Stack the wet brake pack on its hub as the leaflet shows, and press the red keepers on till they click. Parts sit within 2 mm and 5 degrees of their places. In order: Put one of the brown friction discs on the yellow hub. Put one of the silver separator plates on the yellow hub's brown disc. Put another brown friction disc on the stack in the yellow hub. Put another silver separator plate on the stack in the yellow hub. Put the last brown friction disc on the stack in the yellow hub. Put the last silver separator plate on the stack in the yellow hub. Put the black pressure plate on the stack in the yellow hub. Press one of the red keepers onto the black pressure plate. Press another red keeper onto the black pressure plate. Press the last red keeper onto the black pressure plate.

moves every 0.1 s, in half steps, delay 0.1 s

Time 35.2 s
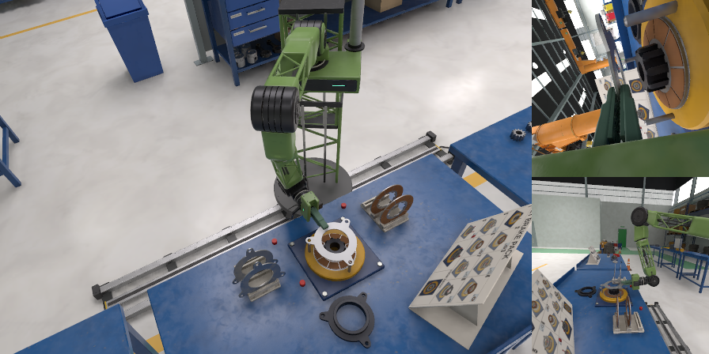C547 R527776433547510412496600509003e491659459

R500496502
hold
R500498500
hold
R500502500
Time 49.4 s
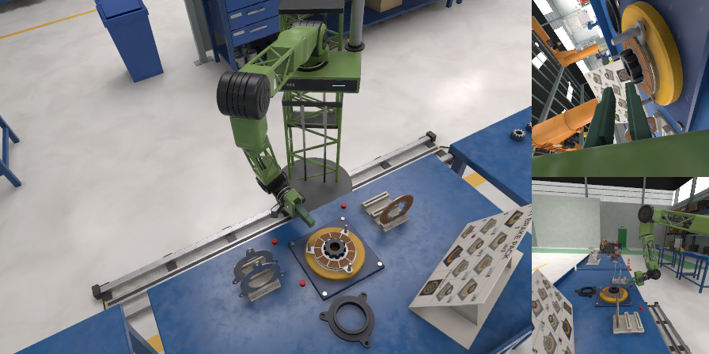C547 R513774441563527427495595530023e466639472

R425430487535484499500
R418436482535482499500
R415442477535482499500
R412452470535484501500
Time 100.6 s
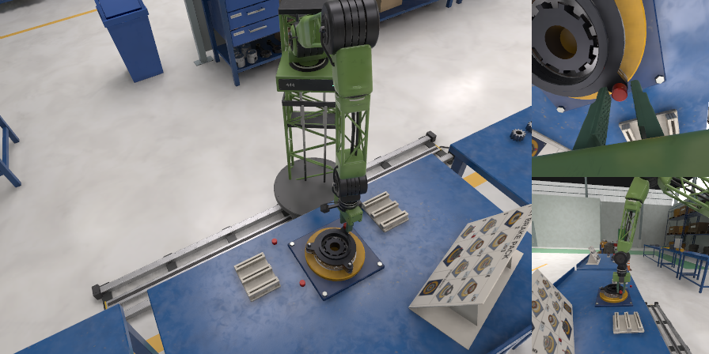C547 R543787444500600499463500593030e540612475

R500478500
R500474498
R500476498
R500486500
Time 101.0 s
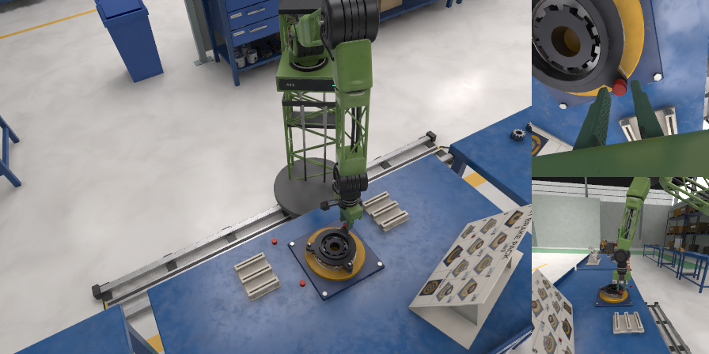C547 R543782444500600499463501593030e540608477

hold
hold
hold
R490482500500500500505
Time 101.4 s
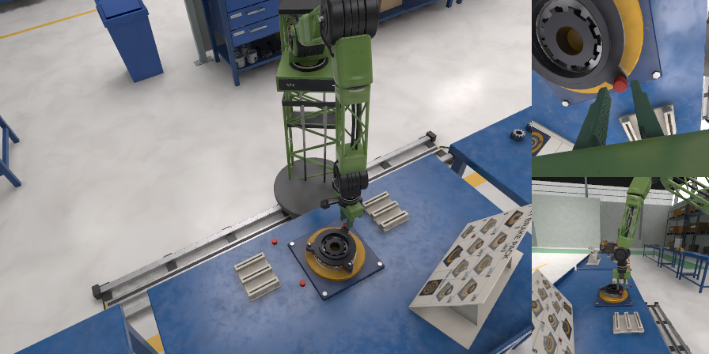C547 R543781444500600499463500593030e540607478

R474466499
R445454499
R419458498
R400470499
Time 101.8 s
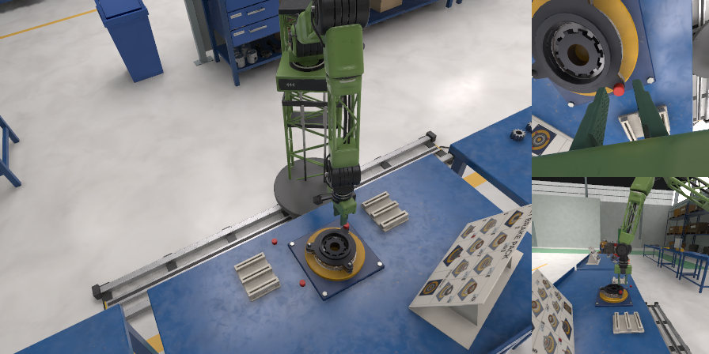C547 R533773444500600499463501593035e531600481

R392486499502500500500
R390504499
R391520497
R393532497
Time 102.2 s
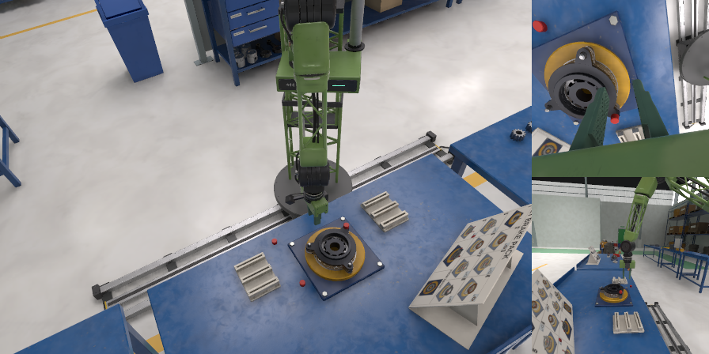C547 R509773444500600500463500593035e512601482

R396542498
R402554499
R411564499
R421570498
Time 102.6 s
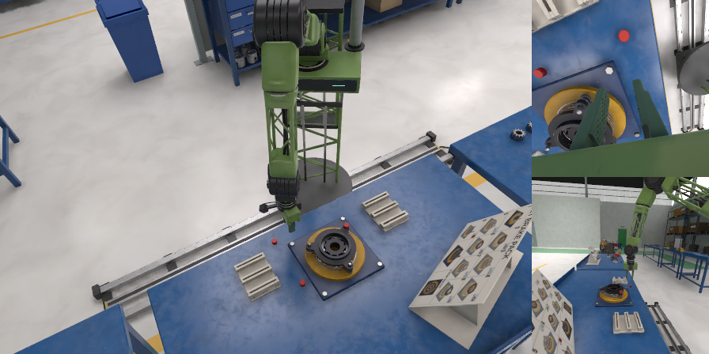C547 R488784444500600500463500593035e495611478

R433572499
R455562499
R476544499
R492522500
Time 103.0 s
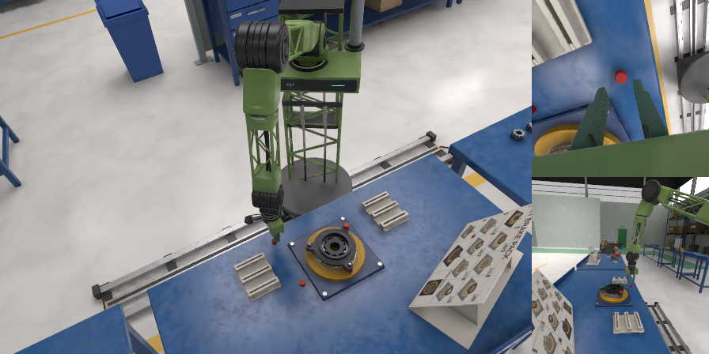C547 R478797443500600500463500593035e486622473

hold
hold
R500500500
R500502500
R500516500
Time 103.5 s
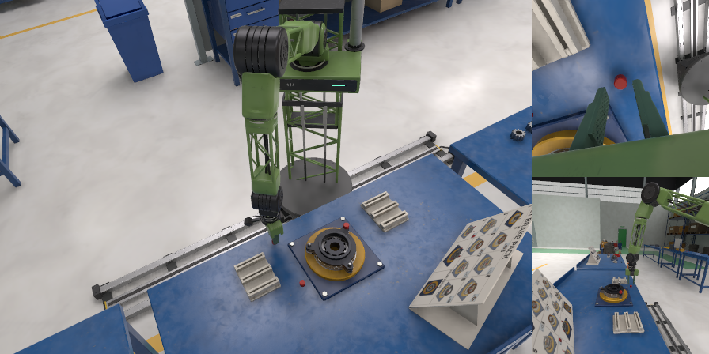C547 R477798444500600500463500593035e485623473

R500530500
R500536500
R500532500
R500520500
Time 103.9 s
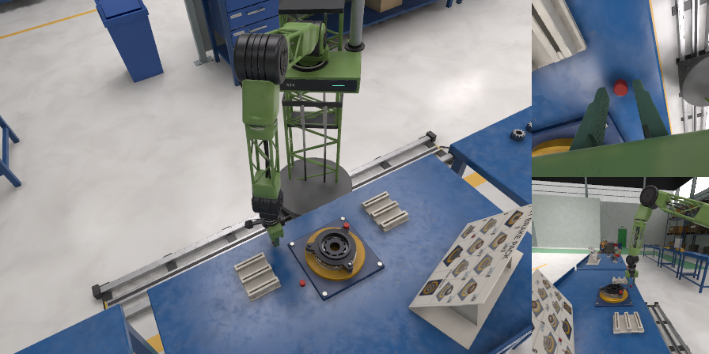C547 R477804444500600500463500593035e485629470

hold
R500500500498500500500
R500500502498500500465
R500500500
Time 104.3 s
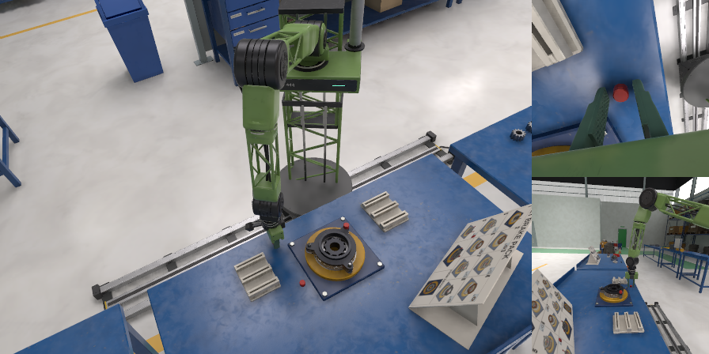C547 R478806444500600500463500593035e484630470

hold
hold
hold
hold
